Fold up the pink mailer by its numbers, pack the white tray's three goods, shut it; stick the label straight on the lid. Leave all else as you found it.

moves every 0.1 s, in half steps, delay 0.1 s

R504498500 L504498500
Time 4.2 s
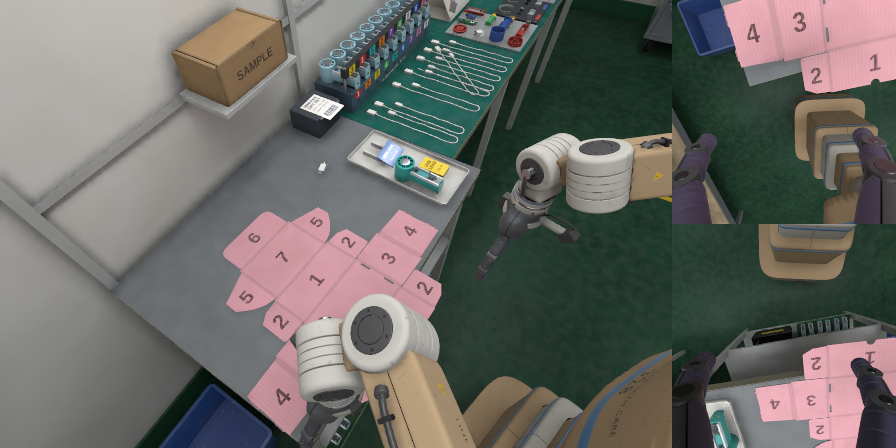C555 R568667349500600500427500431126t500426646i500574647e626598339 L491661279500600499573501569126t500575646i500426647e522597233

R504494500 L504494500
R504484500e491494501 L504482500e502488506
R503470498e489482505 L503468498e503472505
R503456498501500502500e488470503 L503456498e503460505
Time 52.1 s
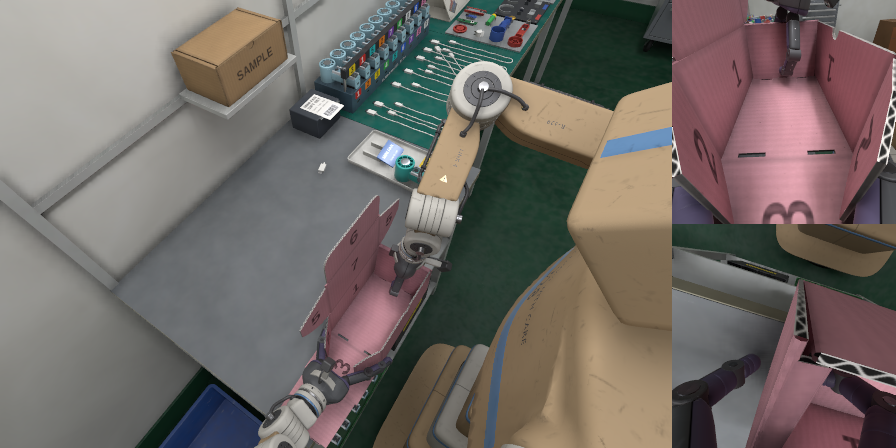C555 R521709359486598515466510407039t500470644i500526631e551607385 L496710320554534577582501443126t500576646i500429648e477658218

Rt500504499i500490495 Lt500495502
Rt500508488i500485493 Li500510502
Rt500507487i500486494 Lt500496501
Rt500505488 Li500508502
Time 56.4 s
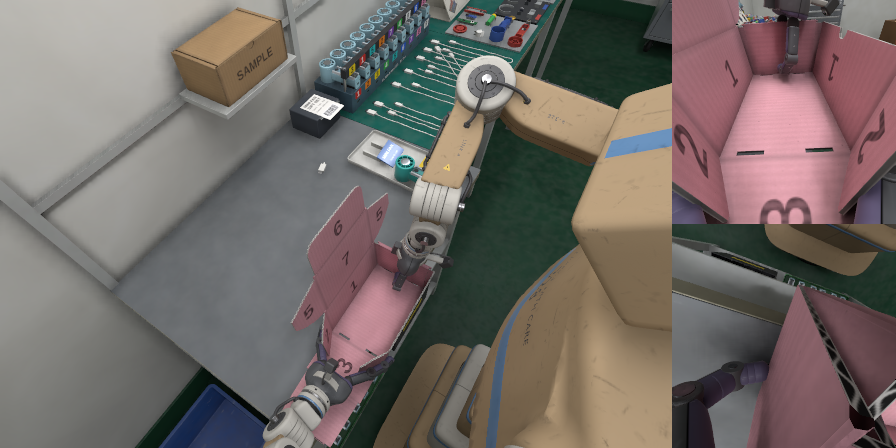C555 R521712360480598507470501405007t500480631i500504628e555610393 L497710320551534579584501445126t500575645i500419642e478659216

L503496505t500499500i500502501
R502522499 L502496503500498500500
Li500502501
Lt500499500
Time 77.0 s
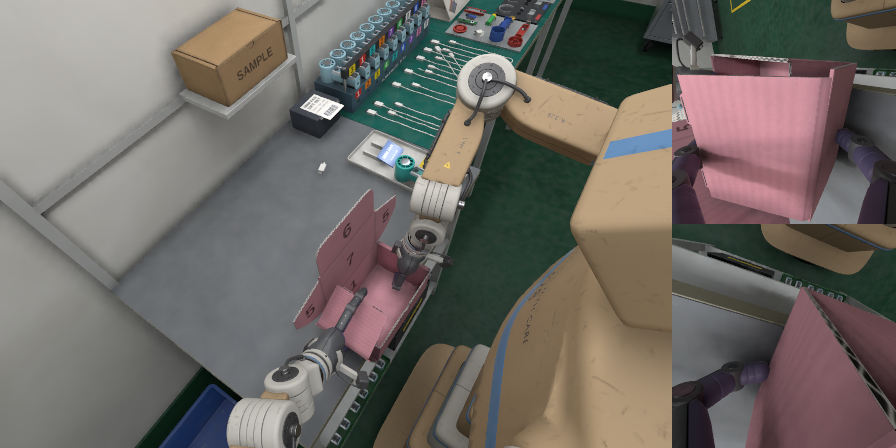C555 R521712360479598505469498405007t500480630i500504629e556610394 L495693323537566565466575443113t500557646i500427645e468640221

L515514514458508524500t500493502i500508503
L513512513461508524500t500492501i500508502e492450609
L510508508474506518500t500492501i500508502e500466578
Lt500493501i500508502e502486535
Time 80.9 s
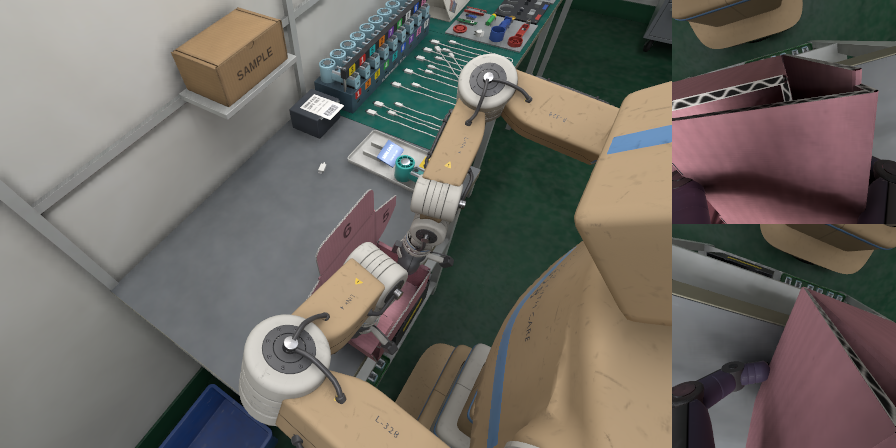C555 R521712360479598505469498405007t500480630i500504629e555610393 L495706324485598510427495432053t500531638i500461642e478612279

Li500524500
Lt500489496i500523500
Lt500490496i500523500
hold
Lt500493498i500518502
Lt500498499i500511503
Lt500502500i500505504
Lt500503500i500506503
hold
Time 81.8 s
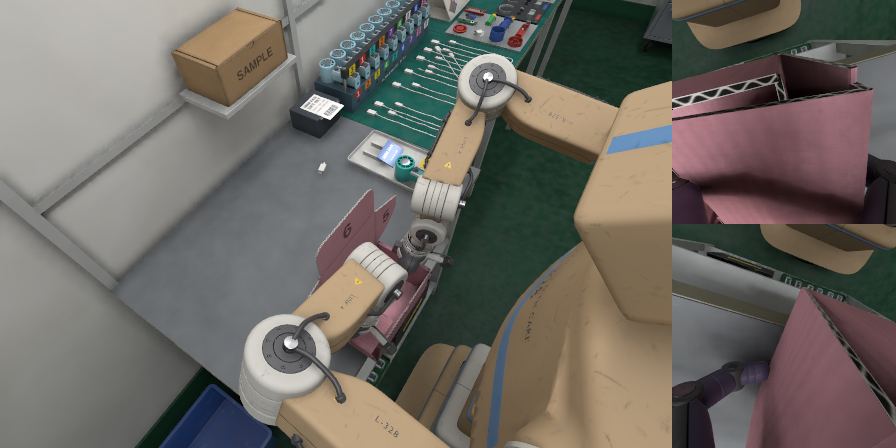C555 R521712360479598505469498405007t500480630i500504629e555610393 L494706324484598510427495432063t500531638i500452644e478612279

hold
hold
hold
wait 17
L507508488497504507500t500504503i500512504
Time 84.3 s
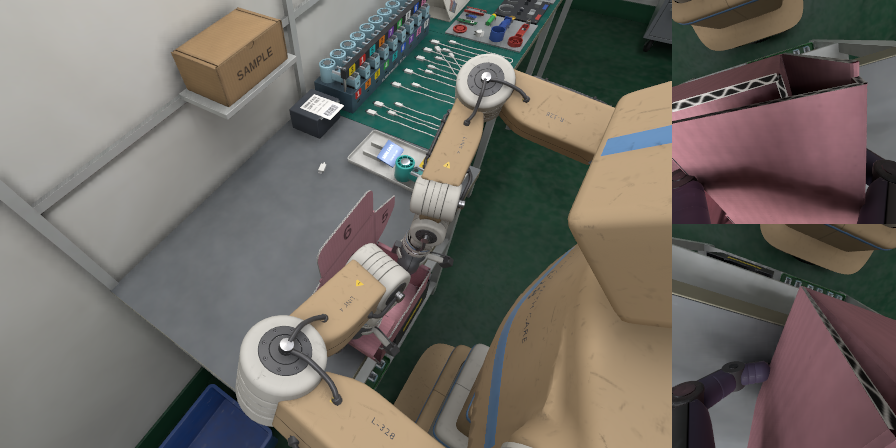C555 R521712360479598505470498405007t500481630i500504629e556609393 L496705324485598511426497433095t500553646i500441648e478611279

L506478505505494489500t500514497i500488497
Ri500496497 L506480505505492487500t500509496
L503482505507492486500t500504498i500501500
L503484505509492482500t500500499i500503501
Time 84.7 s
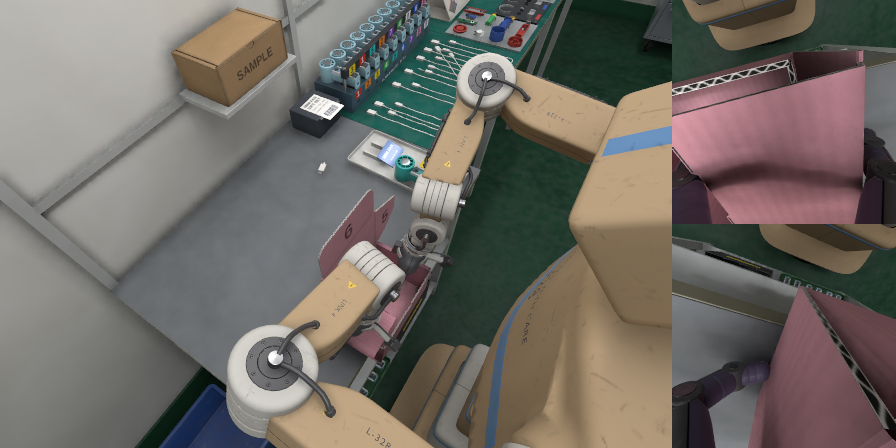C555 R521712360479598504470497405007t500481630i500504629e556610394 L498701325492599514429504430126t500578645i500422646e476610276

Ri500495497 L503484505511492480500t500498501i500503501
L502482503513492479500t500497501
Ri500494497 L501482502514492478500t500497502
L501482502515492475500t500497501i500501500
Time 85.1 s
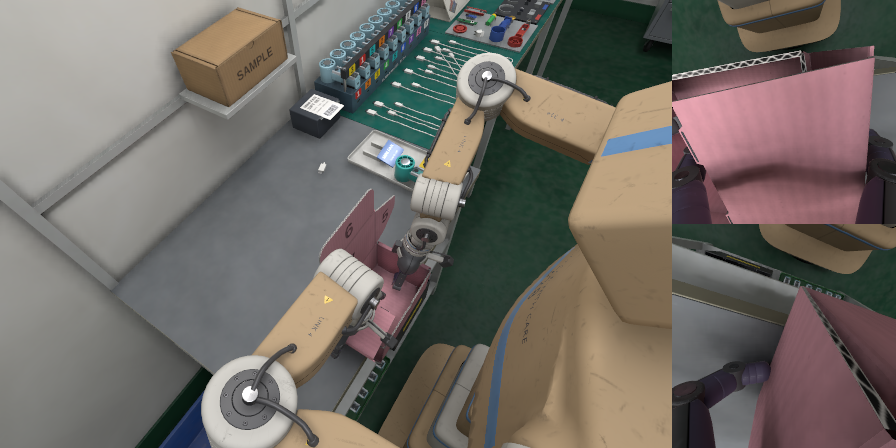C555 R521712360479598504470497405007t500481630i500505629e556610394 L498697326504598521435519426126t500578644i500425646e471611267

L500482500516492474500t500497501
L497478499518490473500t500498501
L497478499520490472500e481522433
L496478498524494474500t500499501e485524428
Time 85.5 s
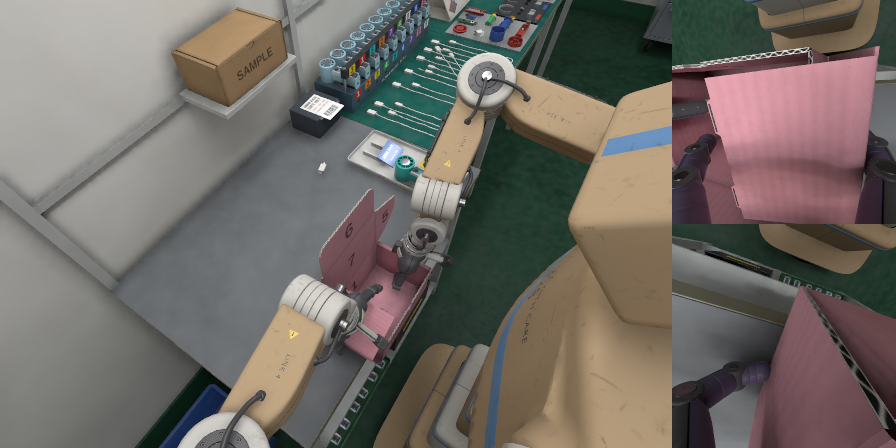C555 R521712360479598504470497405007t500481630i500504629e556610394 L498693327520592533445539426126t500575646i500426646e466615254

L497480495527496479500
L495480493529494483500
L495480496528492484500
L495482493528490484500
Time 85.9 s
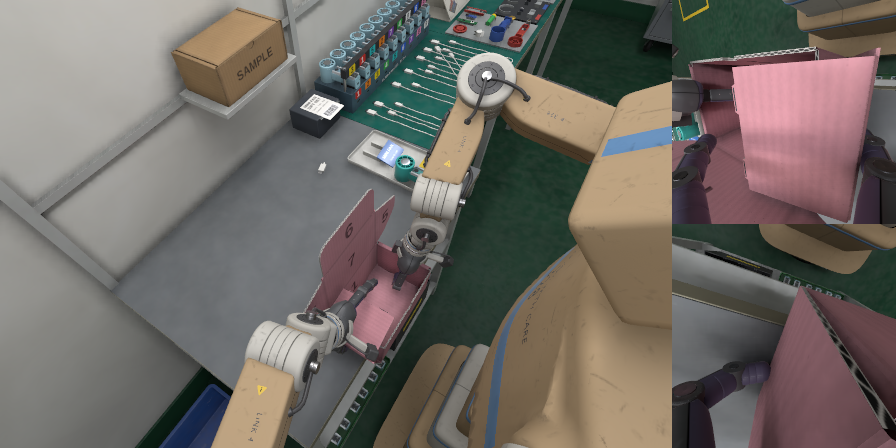C555 R521712360479598504470497405007t500481630i500504629e556610394 L498689326533580551457561433126t500574646i500426646e463621238

L495484493529490483500
Ri500495497 L494486492528490484500
L494490492526492485500t500498501
L495492493522492490500
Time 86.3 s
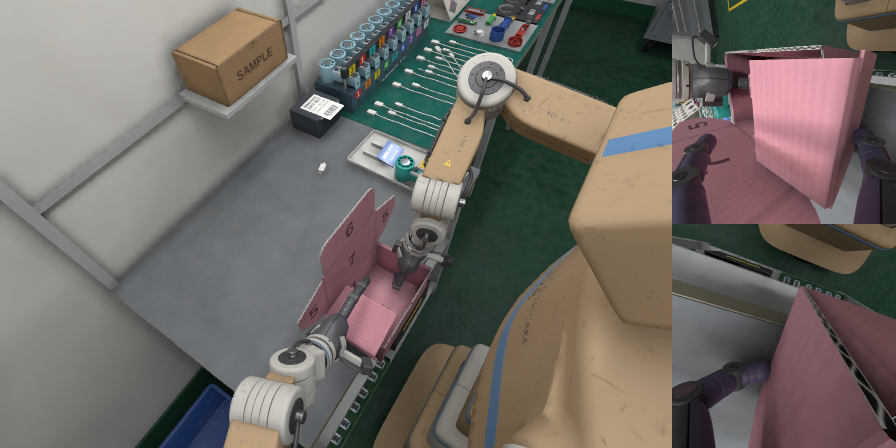C555 R521712360478598504470497405007t500481630i500504629e556610395 L496685325537563568470577444126t500575646i500426646e465628223

L497496495519494492500
hold
L503498501
L504498502502500499500
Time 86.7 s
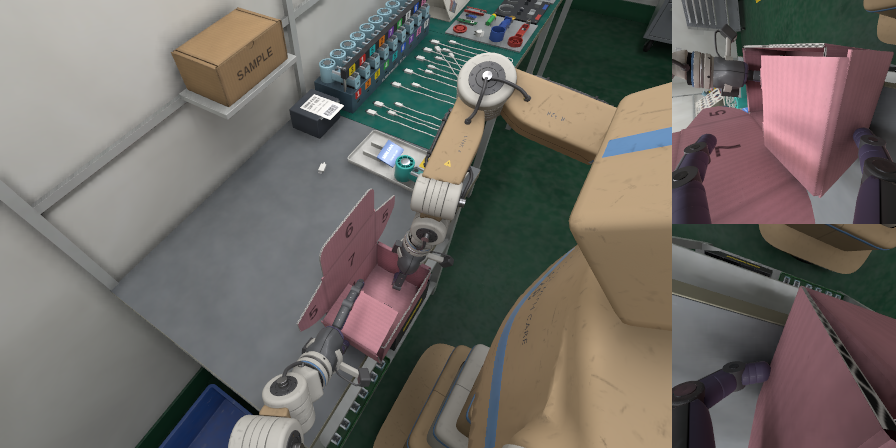C555 R521712360478598504470497405007t500481630i500504629e556610395 L495684324538552577477585453126t500575646i500426646e468633216

hold
L503498501
Lt500499500i500506500
L503500501502500499500i500512500
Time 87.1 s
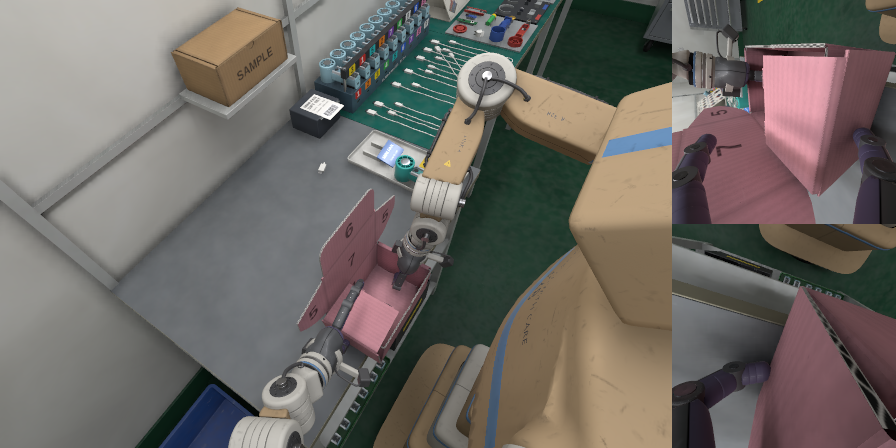C555 R521712360479598504470497405007t500481630i500504629e556610395 L495684324538551577477586454126t500575646i500426646e468633216

L504502499503500498500i500512500
L504504499i500511500
L503506501503500501500i500511500
L504506502i500512500
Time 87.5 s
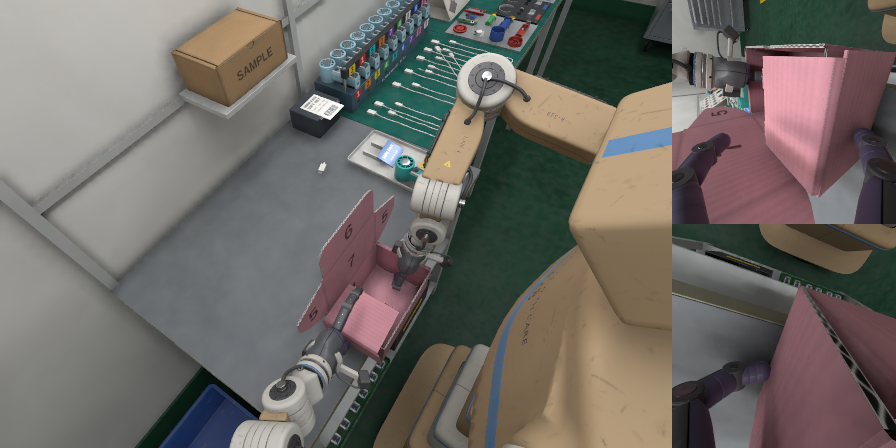C555 R521712360479598504470497405007t500481630i500504629e556610394 L495685324538550578478587455117t500575646i500441647e468634215

L504506502502500499500i500511500
L504506502503500498500t500497501i500501500
L506506501t500492503i500505501
L504506499
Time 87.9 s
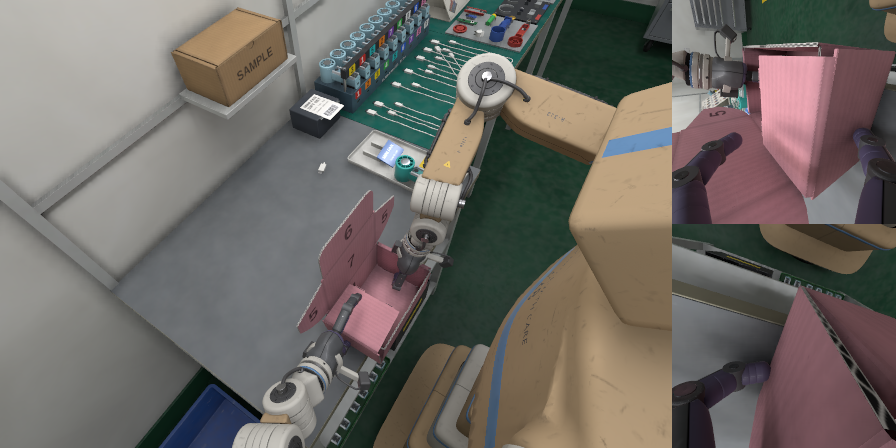C555 R521712360479598504470498405007t500481630i500504629e556610394 L495687324539548578479587457107t500574646i500451647e468635215

L502506499502500499500t500491502i500508500
L502506499t500492500
L502506499503500498500t500492500i500507499
L502504499t500490500i500509499
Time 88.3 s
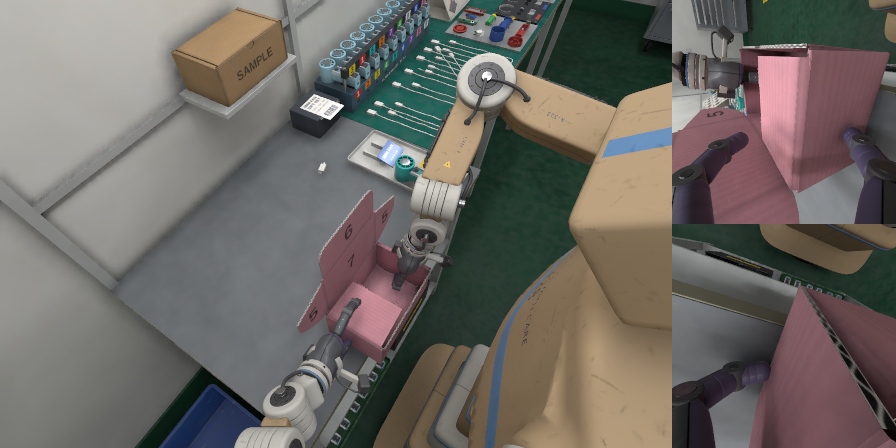C555 R521712360479598504470498405007t500481630i500504629e556610394 L495688324539548579479588457090t500565648i500458647e469636215

L502504499t500490500i500510499
L502504499t500489500i500509497
L502502499t500489500i500507497
L502502499t500489500i500506498
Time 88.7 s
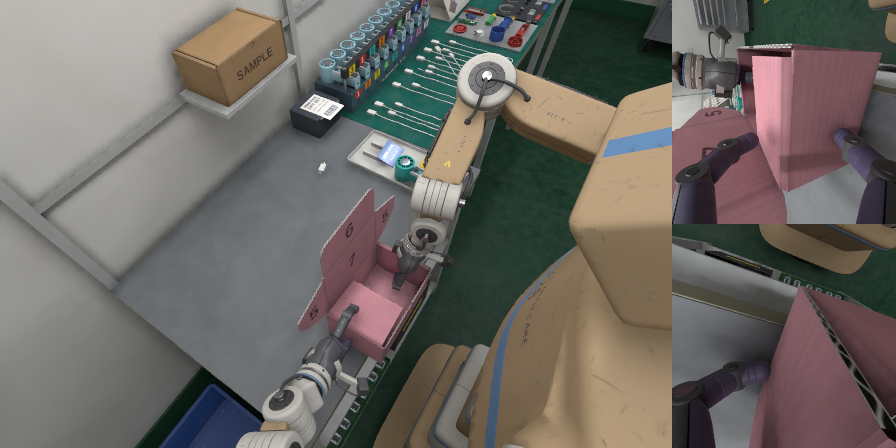C555 R521712360479598504470497405007t500481630i500504629e556610394 L495690323539547579479588458069t500556647i500469645e469637214

L503502501t500489499i500504499
L503502501t500489499i500504499
L503502501t500490499i500504499
L503502501t500493500i500506490
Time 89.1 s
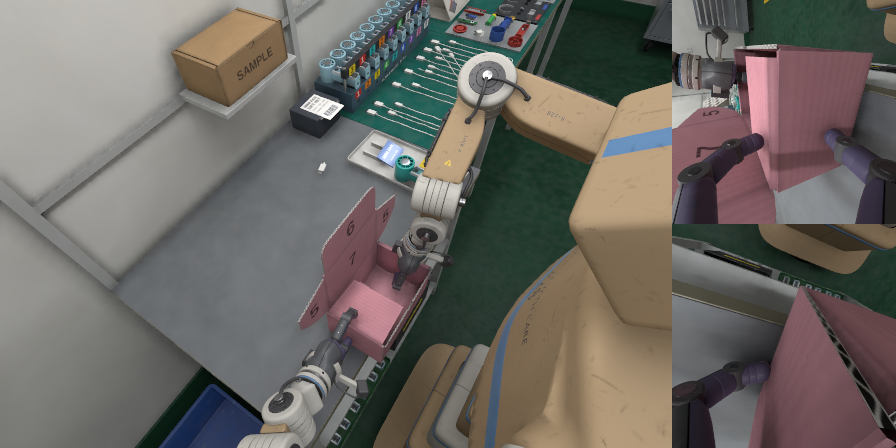C555 R521712360478598503470497405007t500481630i500505629e557610395 L494691322539547579479588458056t500547646i500474643e469638214

L504504502t500496500i500505487
Li500503488
Lt500493498i500505492
Lt500488493i500507497
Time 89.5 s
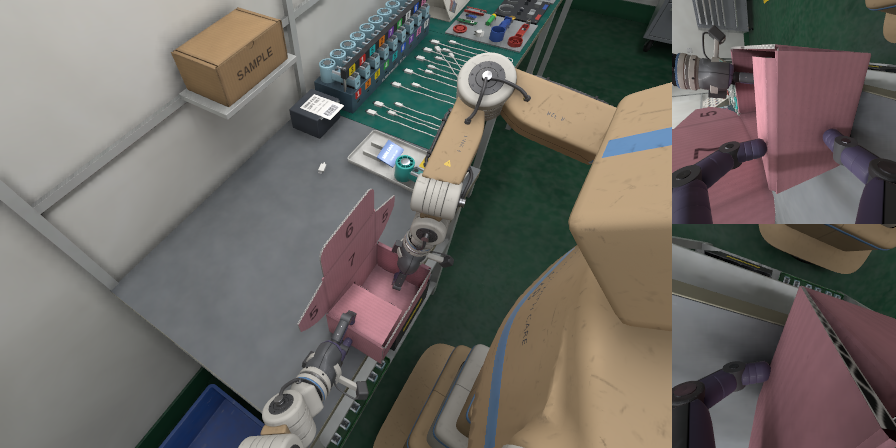C555 R521712360478598504470497405007t500481630i500504629e556610395 L494692322539547579479588458051t500546646i500478631e470638214

Lt500490494i500506499
L505498504498500501500t500493496i500504500
L508498509487504506500t500497498i500502499
L512500514475508512500e478468549
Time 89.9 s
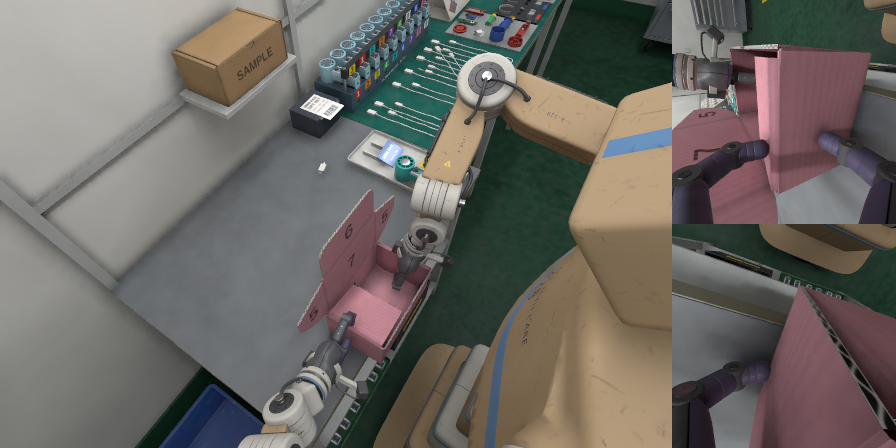C555 R521712360479598504470497405007t500481630i500504629e556610394 L495693322539549578478587456044t500541640i500480630e469638214

L513502515468512517500i500501500
L513502515467514520500t500497500
L512504514467512520500i500500501
L512506514466510521500
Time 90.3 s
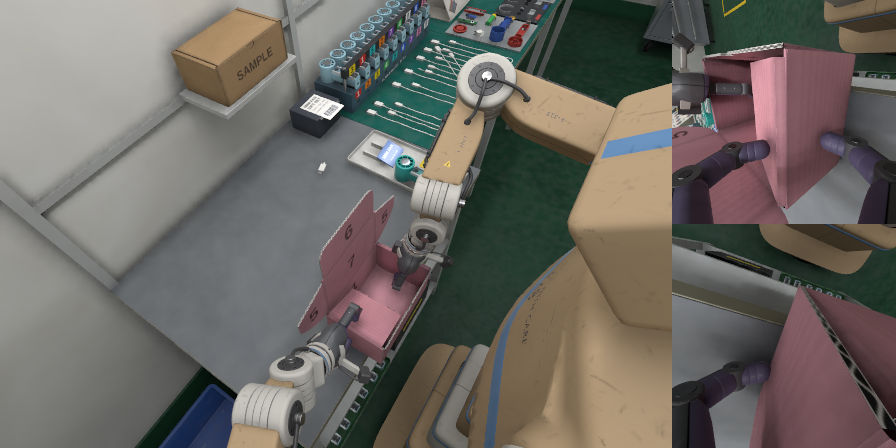C555 R521712360479598504470497405007t500481630i500504629e556610394 L496694324538567564466575443044t500542640i500480630e465631226

L512508514469508521500
L513508513469506521500
L512510511470504520500
L510512510475502520500t500497500
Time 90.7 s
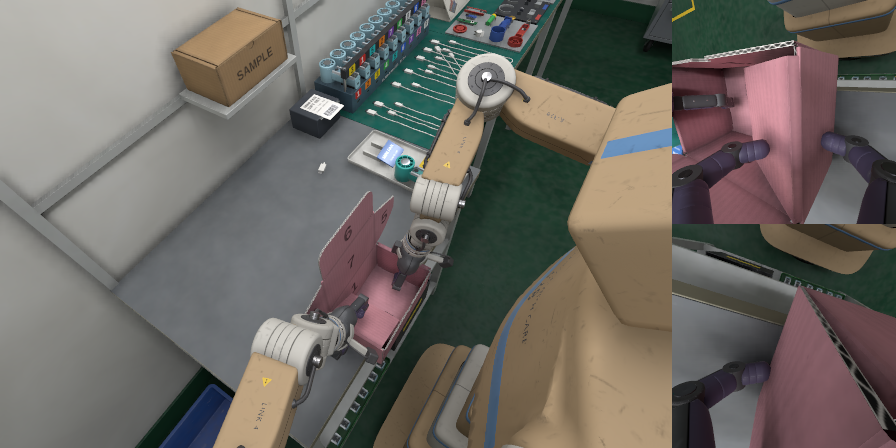C555 R521712360479598504470498405007t500481630i500504629e556610394 L498696326529586541451550429045t500542640i500480631e464623243

L507508507485500513500
L506502505495500506500
hold
hold
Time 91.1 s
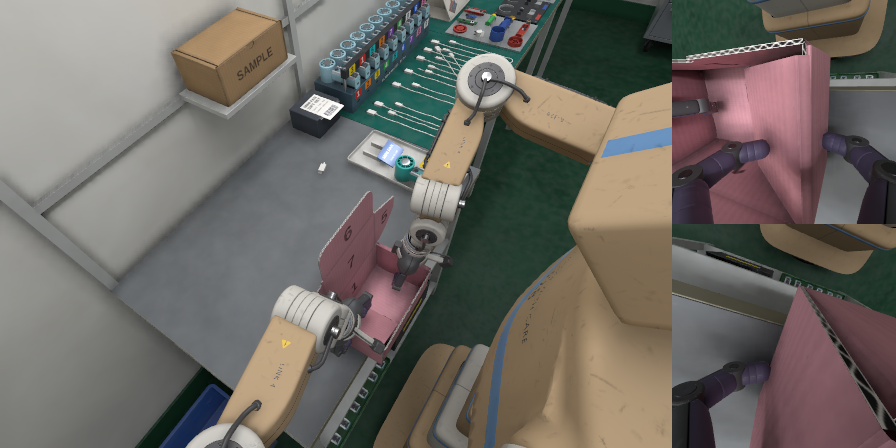C555 R521712360479598505470498405007t500481630i500504629e556610394 L498698326522592532447539425045t500542639i500480631e466619254

L508510504491506516500t500493500i500504498
L511524505484512530500t500492500i500505498
L509532503482514537500e532482587
L507536503483516536500t500492499e537488583
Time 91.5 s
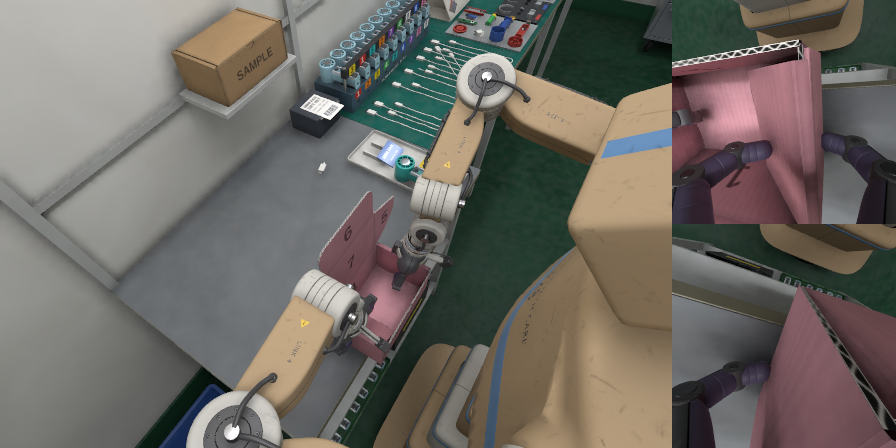C555 R521712360479598504470498405007t500481630i500504629e556610394 L498702326510596524439525425041t500541639i500483629e468617262

L503534501485516535500t500492499i500502499
L500528500487516531500i500503499
L499520498489514527500t500492498i500507499
L497516499491510523500t500490493i500508499
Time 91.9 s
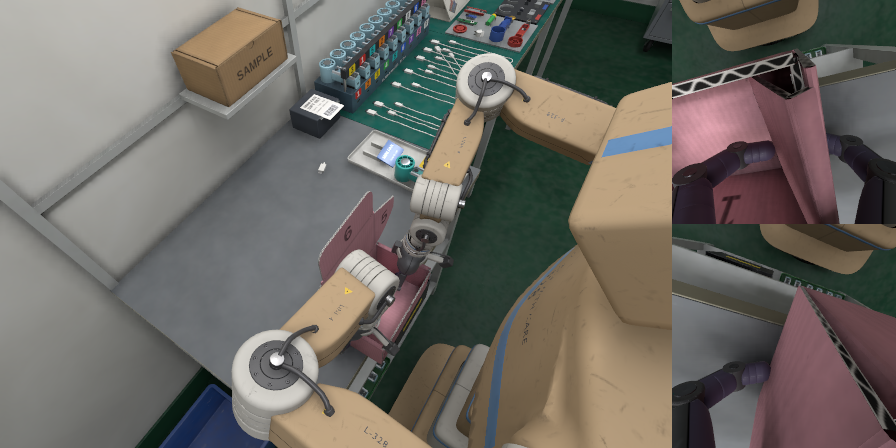C555 R521712360479598504470498405007t500481630i500504629e556610394 L498708325490599513427502432034t500536639i500486628e476615277

L496510498491506516500t500490492i500507499
L496504498491502508500t500491492i500506498e521488524
L498498497t500492493i500506498
L499496498i500506498e506484505
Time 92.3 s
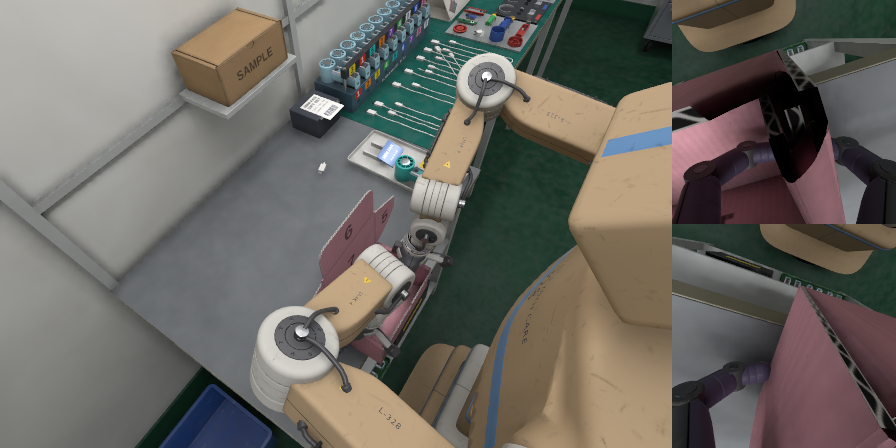C555 R521712360479598504470498405007t500481630i500504629e556610394 L496710324481598508425490434019t500529631i500493627e481615284

L498494497t500490497i500510497
L498494497t500489498i500510497
L498496497t500489498i500510497
L499494498t500488497i500510496
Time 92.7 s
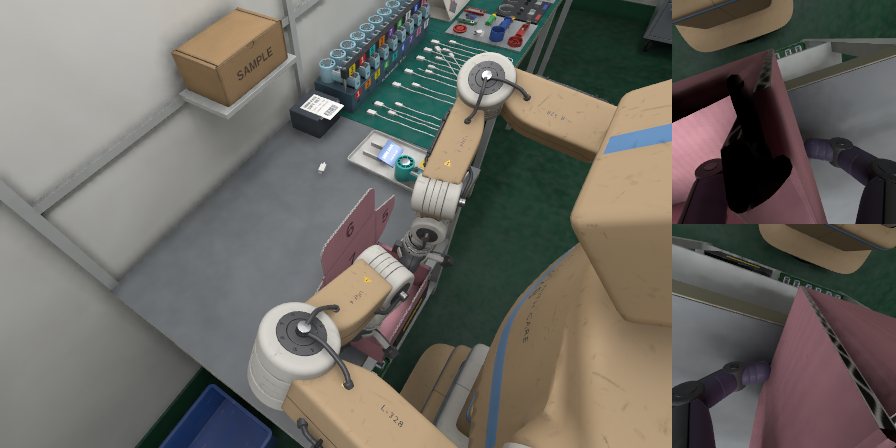C555 R521712360478598504470497405007t500481630i500505629e556609394 L495710323481598507425490434007t500524630i500500626e481612284

L498494497t500488496i500513493
L498496497t500488496i500514492
L498496497499500503500t500491497i500512493
Lt500493497i500510494
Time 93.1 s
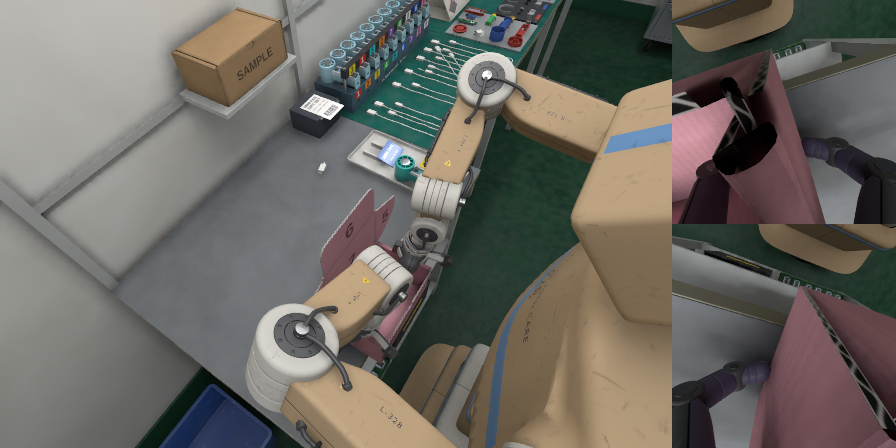C555 R521712360478598504470497405007t500481630i500505629e556609394 L495710323481598508425491434006t500522632i500499629e480612283

Lt500495497i500509495
Li500507496
L499498498502500499500t500496497i500505498
L499500498512502492500i500504499
L500502500520506486500t500497497i500503499
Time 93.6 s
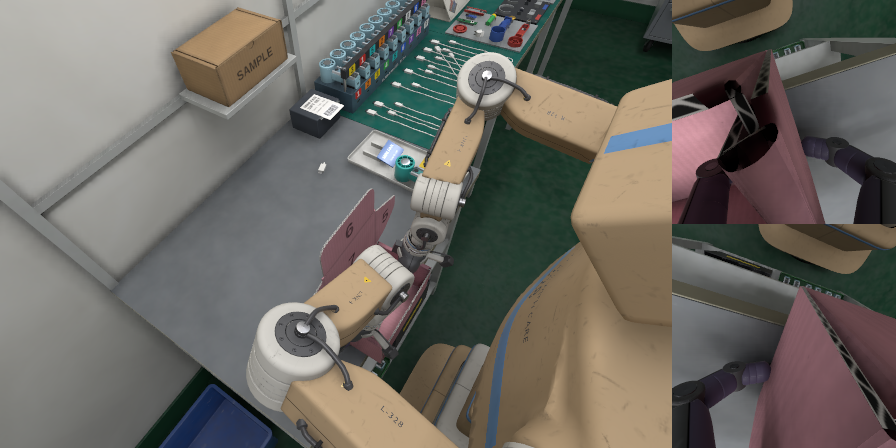C555 R521712360478598504470497405007t500481630i500505629e556609394 L495710323481598508425491434007t500522632i500499629e480612283

L502506499515504490500t500497498i500502500
L503510501
L503512501
L504512502
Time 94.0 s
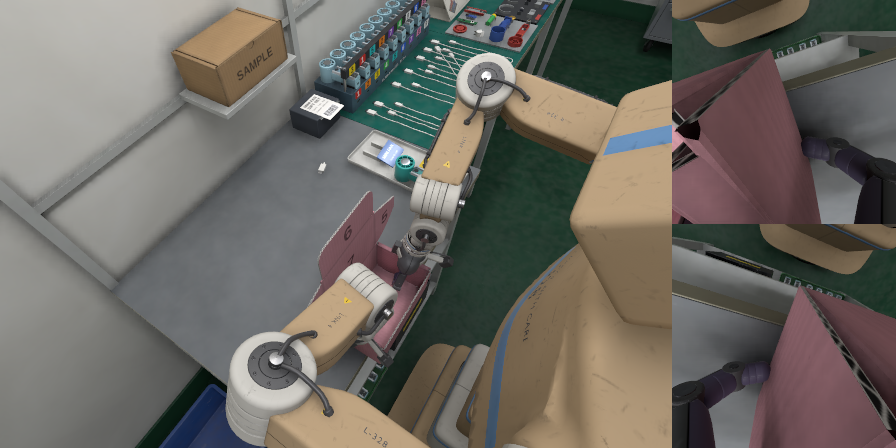C555 R521712360479598504470498405007t500481630i500504629e556609394 L494711323487598518424502435006t500522631i500499630e475614276

L503516501i500501500
L503518501
L503520501
L503520501t500497499
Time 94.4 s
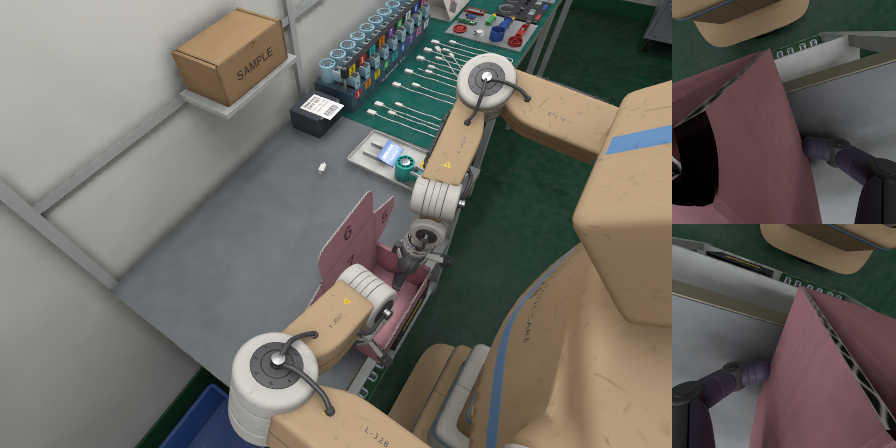C555 R521712360479598504470498405007t500481630i500504629e556609394 L494712323487598517424501435007t500523631i500499630e475615276

L503520501
hold
L503518501503502501500
hold
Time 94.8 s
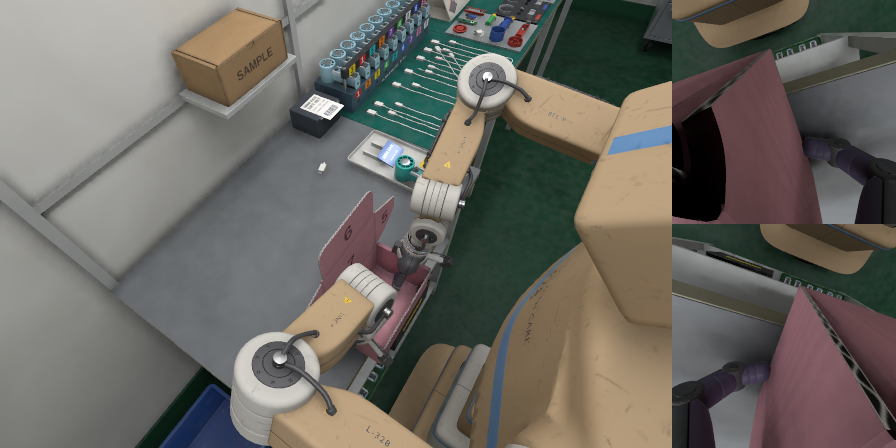C555 R521712360479598504470498405007t500481630i500504629e556610394 L495712323487598517424501435007t500523631i500499630e475615276

hold
R503506501499500503500 L503512501504500499500
R503504501499502503500 L503506501506502498500
R503500501 L503502501506502498500
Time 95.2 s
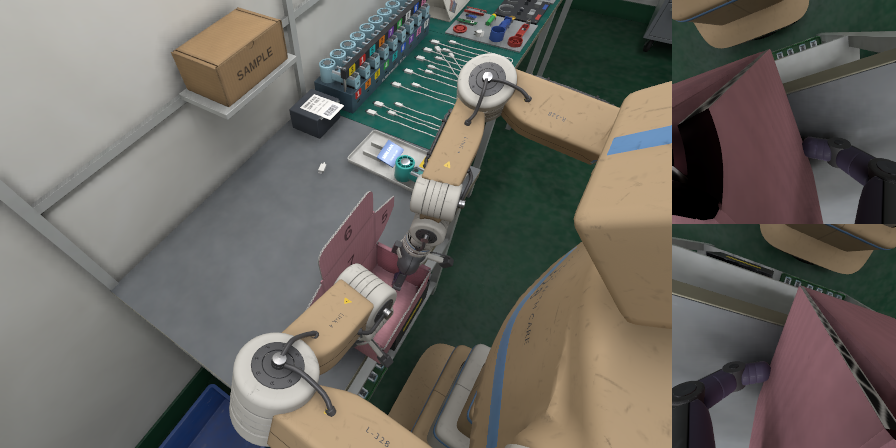C555 R521712360479598505469498405007t500481630i500504629e556609394 L495712323488598517424502436007t500523631i500499630e475615276

R501500502501502502500 L501498502
R499500503 L499498503504500499500
R495498506 L495498506
R480498514 L481498515504502499500
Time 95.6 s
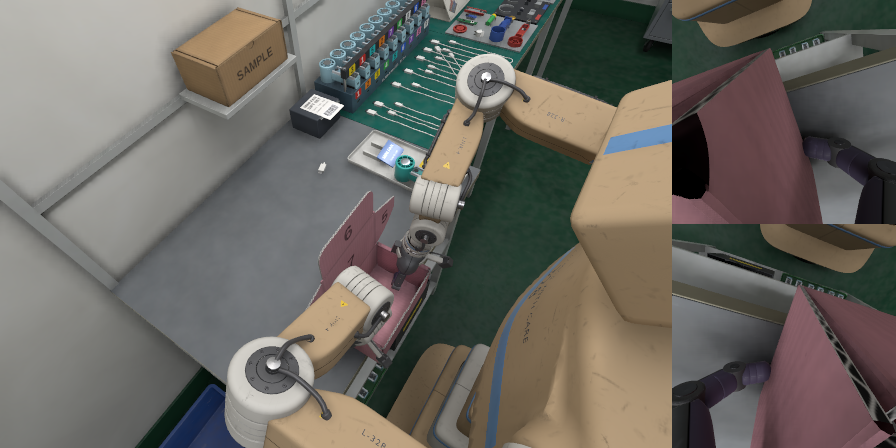C555 R521712360479598505468498405007t500481630i500505630e556609393 L494712323489598519423503436007t500523631i500499631e474615274

R464500525t500505497i500496497 L465498526
R447498536t500504498i500497498 L447498536
R432500546 L432500546e504502509
R426500551 L428500551e510502518
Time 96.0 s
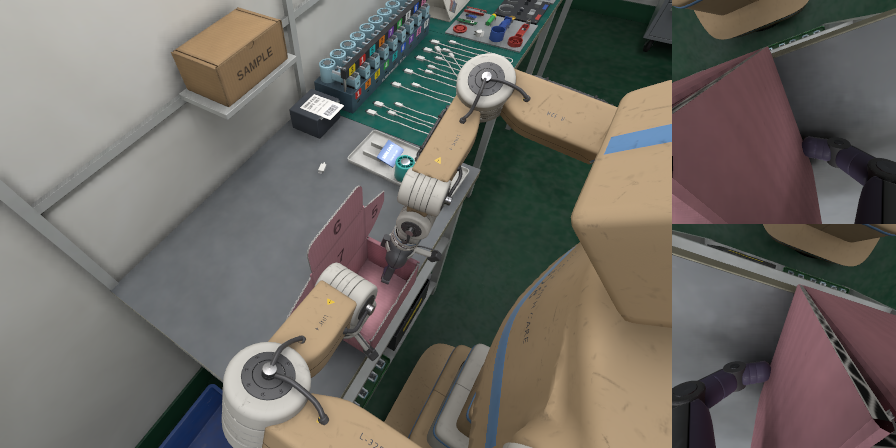C555 R514712365479598505468498405007t500481631i500505630e556610394 L487712329489597520423505436007t500523631i500499631e473616273

R427498550t500503498i500498498e489510483 L428498551e516508523
R437498543t500504498i500497498e486510483 L436498544
R452498533i500496498e486514480 L452498533
R472498519e491512487 L473498521
